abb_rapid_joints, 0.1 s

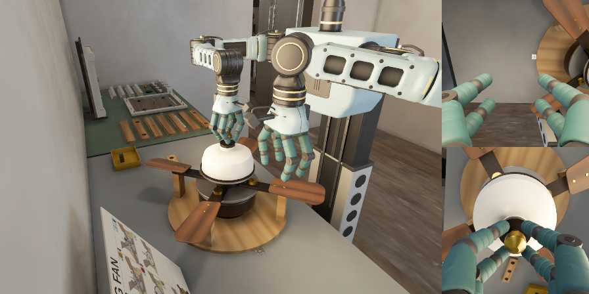R joints 88 23 -87 109 -91 93 -111, 388 -18 266, 0 0 -100, 96 29 0, 13, tips 19 -15 132, 19 15 131, -19 15 131, -19 -14 131. L joints 102 70 -89 117 -81 98 -43, 413 281 330, 0 0 -100, -1 -100 0, 54, tips 18 35 131, 19 -36 131, -19 -35 131, -19 35 131. Torso joints 801. Base. Camera 744 684 631, -38 -80 -46, -90 43 -1
T_ROB_R: MoveAbsJ [88.2,23.4,-86.5,109.2,-91.1,93.2,-111.2], vmax, fine, tool0;
T_ROB_R: g_MoveTo 13.3;
T_ROB_R: Set_thumb [18.9,-14.6,131.5];
T_ROB_R: Set_index [18.6,14.9,131.0];
T_ROB_R: Set_middle [-18.6,14.8,131.2];
T_ROB_R: Set_ring [-18.6,-14.4,130.8];
T_ROB_L: MoveAbsJ [101.7,70.0,-89.3,117.5,-81.4,98.5,-42.8], vmax, fine, tool0;
T_ROB_L: g_MoveTo 54.4;
T_ROB_L: Set_thumb [18.5,34.9,131.3];
T_ROB_L: Set_index [18.6,-35.7,130.8];
T_ROB_L: Set_middle [-18.6,-34.8,131.1];
T_ROB_L: Set_ring [-18.6,34.8,131.4];
Set_torso [801.4];
Set_base [0.0,0.0,0.0];

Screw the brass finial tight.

T_ROB_R: MoveAbsJ [88.2,23.5,-86.5,109.2,-91.0,93.1,-143.2], vmax, fine, tool0;
T_ROB_R: g_MoveTo 13.9;
T_ROB_R: Set_index [18.6,14.9,130.9];
T_ROB_R: Set_middle [-18.6,14.9,131.1];
T_ROB_R: Set_ring [-18.6,-14.9,131.3];
T_ROB_L: g_MoveTo 54.5;
T_ROB_L: Set_thumb [18.7,35.2,130.4];
T_ROB_L: Set_index [18.6,-36.1,130.8];
T_ROB_L: Set_middle [-18.6,-35.6,131.0];
T_ROB_L: Set_ring [-18.6,34.7,131.5];
Set_base [0.1,-0.2,0.0];
